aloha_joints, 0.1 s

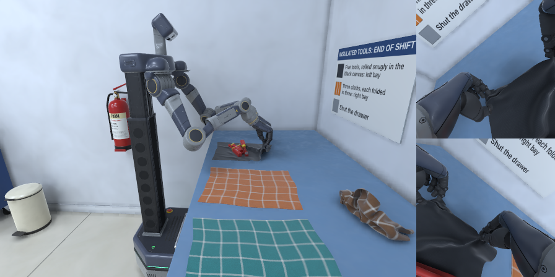R joints 28 42 -61 88 19 -72 36, 580 -94 900, 5 8 -100, 100 6 5, 0, tips 16 48 124, 23 56 127, 4 48 126, -12 47 122, -28 49 110. L joints 16 37 -43 80 13 -69 26, 601 83 875, 3 -7 -100, -100 9 -3, 22, tips 14 -28 123, 22 -65 127, 4 -65 126, -13 -66 121, -27 -67 109. Torso joints 603. Base. Camera 420 -1226 1282, -12 95 -30, 99 11 -4
[0.272, 0.646, -0.759, 1.390, 0.221, -1.213, 0.456, 0.23, 0.014, -0.028, 0.123, 0.022, -0.065, 0.127, 0.004, -0.065, 0.126, -0.013, -0.066, 0.121, -0.027, -0.067, 0.109, 0.495, 0.739, -1.072, 1.545, 0.323, -1.261, 0.636, 0.00, 0.016, 0.048, 0.124, 0.023, 0.056, 0.127, 0.004, 0.048, 0.126, -0.012, 0.047, 0.122, -0.028, 0.049, 0.110, 0.603, 0.000, 0.000, 0.000]

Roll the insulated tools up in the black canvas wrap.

[0.260, 0.655, -0.756, 1.358, 0.227, -1.200, 0.458, 0.28, 0.015, -0.026, 0.124, 0.021, -0.067, 0.126, 0.004, -0.067, 0.126, -0.013, -0.068, 0.121, -0.027, -0.069, 0.109, 0.495, 0.739, -1.072, 1.544, 0.324, -1.261, 0.636, 0.00, 0.019, 0.079, 0.109, 0.019, 0.032, 0.117, 0.005, 0.038, 0.120, -0.012, 0.047, 0.122, -0.028, 0.049, 0.110, 0.603, 0.000, 0.000, 0.000]
